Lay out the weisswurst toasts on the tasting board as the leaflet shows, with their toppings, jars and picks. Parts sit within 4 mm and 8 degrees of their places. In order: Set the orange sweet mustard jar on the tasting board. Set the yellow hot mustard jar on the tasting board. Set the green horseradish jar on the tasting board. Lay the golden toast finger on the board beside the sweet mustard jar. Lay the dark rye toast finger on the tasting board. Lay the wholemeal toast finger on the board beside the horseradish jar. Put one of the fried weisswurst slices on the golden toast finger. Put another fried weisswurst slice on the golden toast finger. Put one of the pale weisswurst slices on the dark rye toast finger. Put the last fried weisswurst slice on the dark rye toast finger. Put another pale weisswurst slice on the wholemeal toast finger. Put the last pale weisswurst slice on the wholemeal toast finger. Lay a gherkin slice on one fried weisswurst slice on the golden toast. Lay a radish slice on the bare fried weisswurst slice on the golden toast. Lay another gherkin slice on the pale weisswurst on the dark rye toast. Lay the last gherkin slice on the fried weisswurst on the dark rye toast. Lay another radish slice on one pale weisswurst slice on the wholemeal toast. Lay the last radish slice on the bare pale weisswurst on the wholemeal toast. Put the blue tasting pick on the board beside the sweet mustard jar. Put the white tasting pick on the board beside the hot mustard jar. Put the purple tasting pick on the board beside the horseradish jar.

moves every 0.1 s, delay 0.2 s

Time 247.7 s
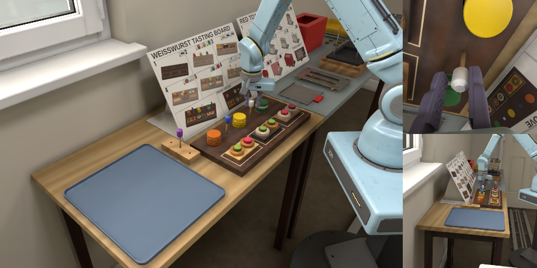C535 R539643501499600499401499511027e566522469

R495476497
R490471493
R480473485
R469480476500501499500
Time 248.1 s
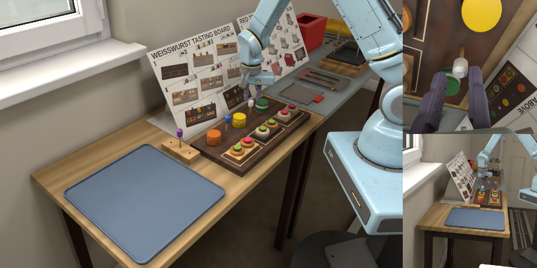C535 R536634500499600499401499511027e569518463

R462489470500502499500
R460495469500502500500
R460498468500502500500
R459501467
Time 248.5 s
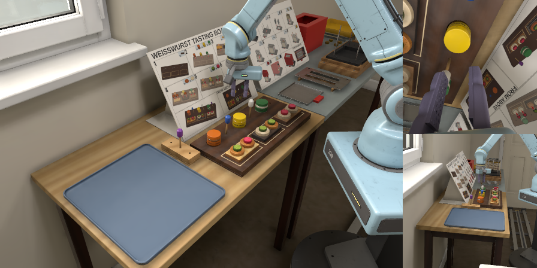C535 R521628488500600499401500513027e564517453

R459501468500501500500
R460501468500502501500
R460502468500502501500
R459503468500502500500
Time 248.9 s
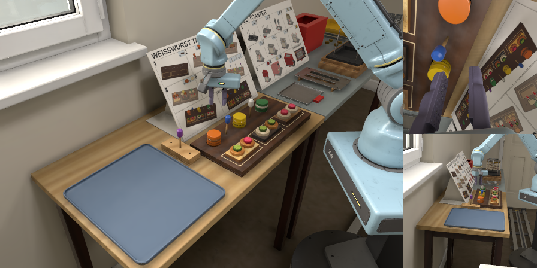C535 R503628474500600500401500516027e556522443

R460505469
R461507469501501500500
R468510474
R478513482500501501500
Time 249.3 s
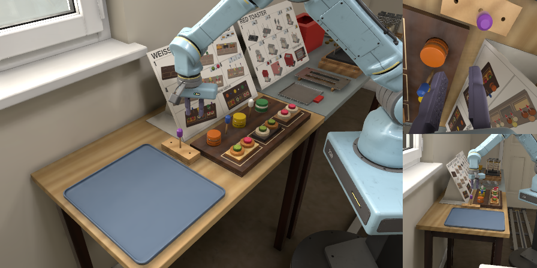C535 R486630461500600500402500518027e547531435

R488512492
R495506497
R500501499500500500500
R501499500
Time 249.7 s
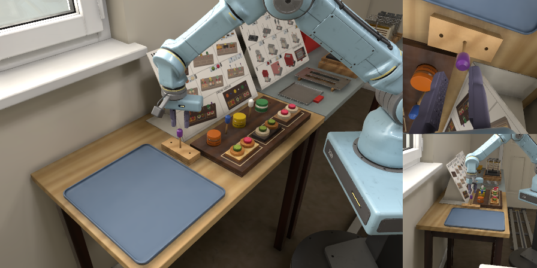C535 R479634456500600500402500519027e542536432

hold
R500504502
R499510503
R499515503
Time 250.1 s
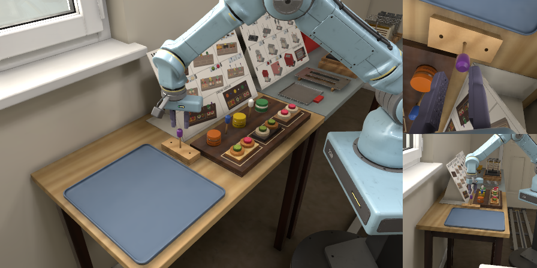C535 R480635456500600500402499519027e542536432

R500516501
R502515500
R502511500
R501507501
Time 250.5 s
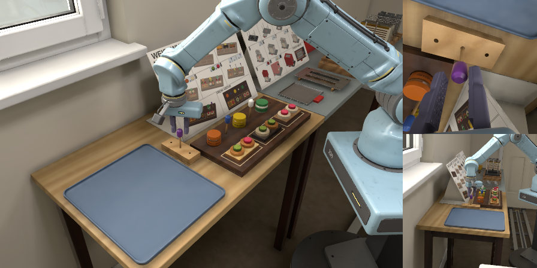C535 R480641456500600500402500519027e540540433

hold
hold
hold
R500500500500500500487
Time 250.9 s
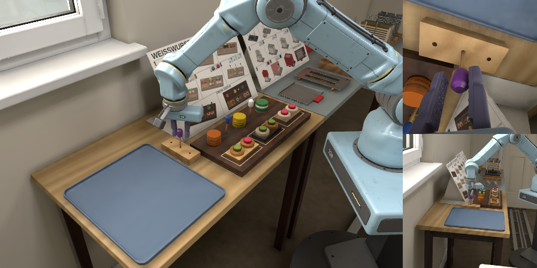C535 R480643457500600500402500519027e539541433

hold
hold
R500500500500500500493
hold
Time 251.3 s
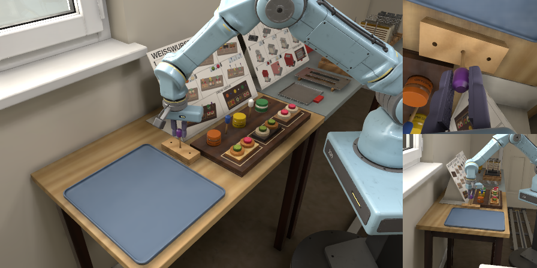C535 R480643457500600500402500519017e539541433

hold
R500494500
R500483500
R503472503500501500500
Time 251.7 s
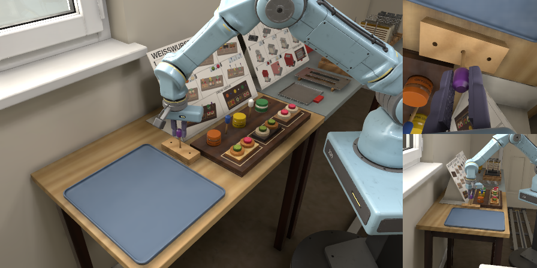C535 R480642457500600500402500519017e540540433

R508464508
R518466516500502500500
R529473527500504500500
R536482535500505500500
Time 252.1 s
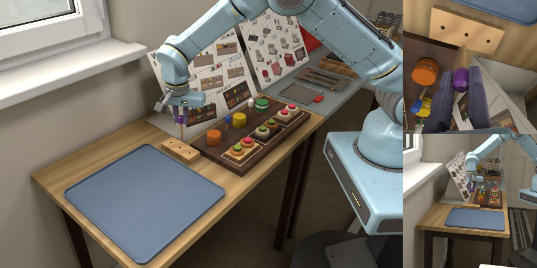C535 R484629460499600500402499521017e546531434

R539488537500505500500e523479522
R539493536500505500500e521482522
R540496537500505500500
R540498537499506500500
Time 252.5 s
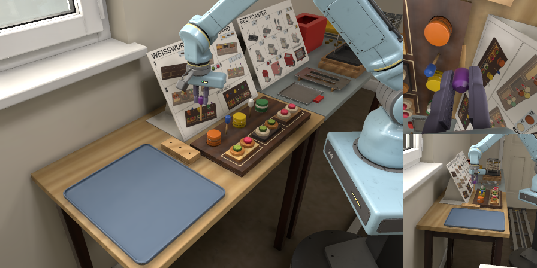C535 R500623475499600500404499528017e556522442

R540499537499505499500
R541499537500505499500
R541499537500505500500
R541500537500505500500
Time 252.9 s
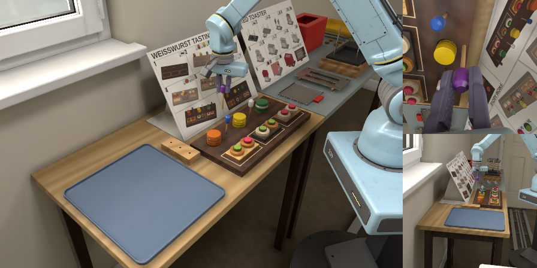C535 R518622492499600500406499535017e564517451

R541501536500505500500
R541502535500505500500
R542503536500505500500
R541505535500505500500
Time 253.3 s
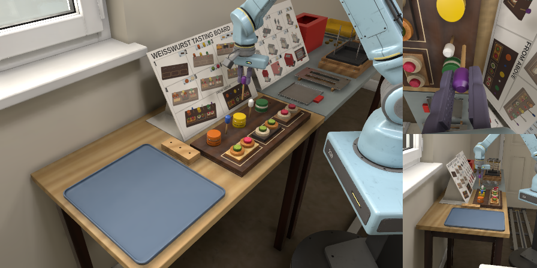C535 R536622507499600500409499542017e571515460

R542508535500505500500
R539515532500505499500
R534523528500504499500
R525527520500503500500
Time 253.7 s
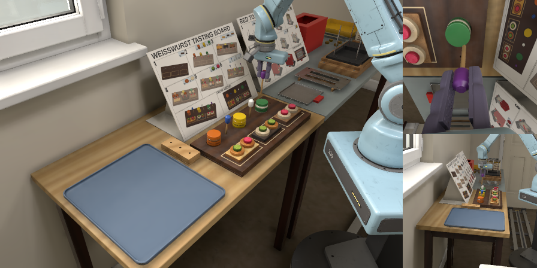C535 R554626522499600499413500549017e576516471

R515528510500502500500
R505521503
hold
R500501500
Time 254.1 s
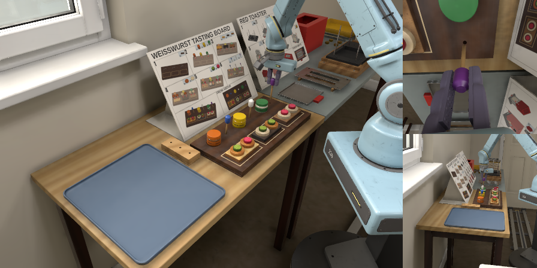C535 R562638527499600499414500552017e576522480

hold
R500500500
R500501500
R500502501
R500503501
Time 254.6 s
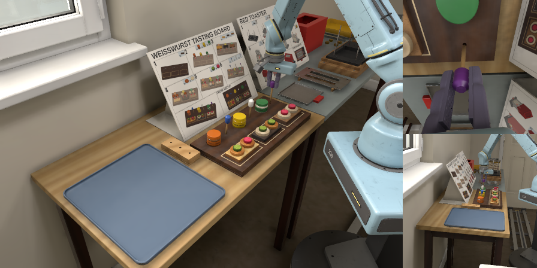C535 R562638527499600499414500552017e575522480

R500504501
R500506500
R500506500
R500506500
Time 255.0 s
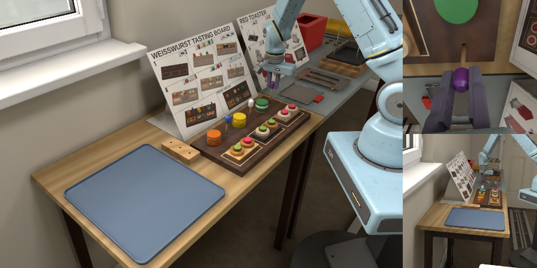C535 R562639528499600499414500552017e575523482

R500506500
R500506500
R500504500
hold
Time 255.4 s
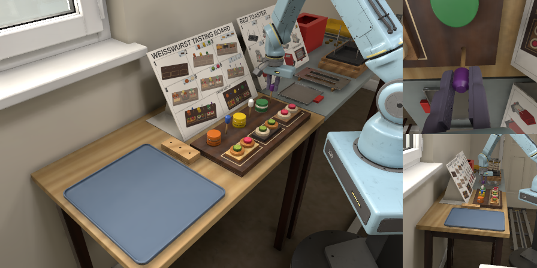C535 R562642528499600499414500552017e574524483

hold
R500500500500500500510
hold
hold
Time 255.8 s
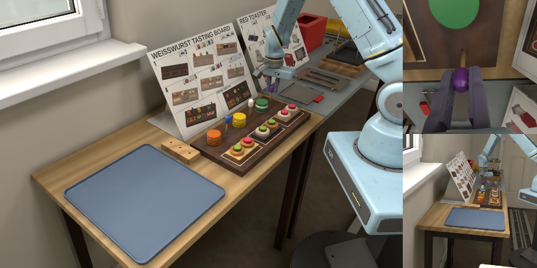C535 R562643528499600499414500552017e574525483

hold
R499499500
R499490500
R500478500
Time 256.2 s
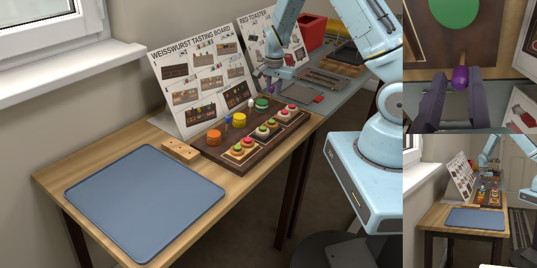C535 R562643528499600499414500552027e574525483

R506466495
R514459488
R520457483
R521460481
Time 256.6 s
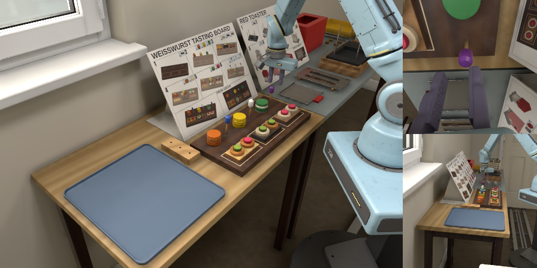C535 R564629525499600499414500552027e580516475

R519471484
R514482488
R508492493
R503497497
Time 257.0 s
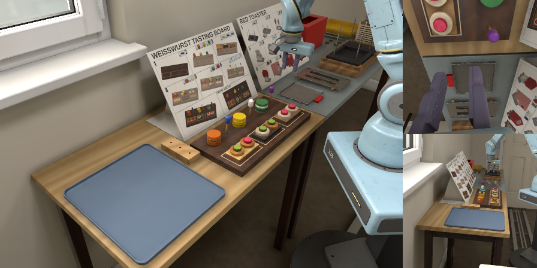C535 R572616519499600499414500552027e589507464

hold
hold
hold
hold
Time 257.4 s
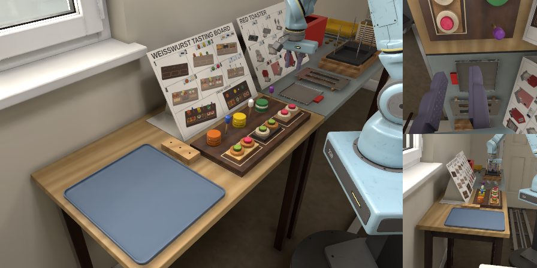C535 R573615518499600499414500552027e590506463

hold
hold
hold
hold
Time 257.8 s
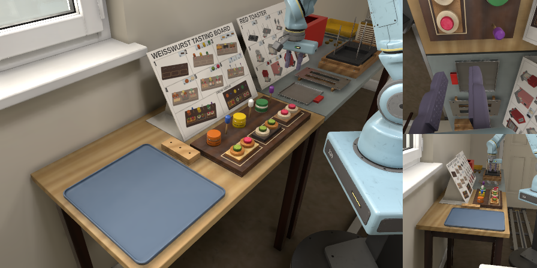C535 R573615518500600499414500552027e590506463

hold
hold
hold
hold
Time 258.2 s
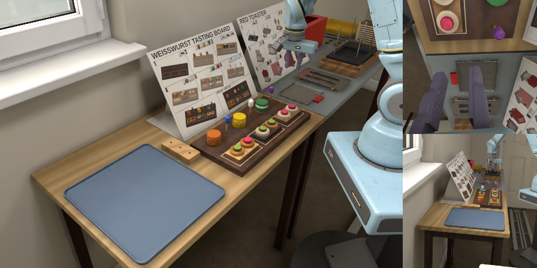C535 R573615518500600499414500552027e590506463

done
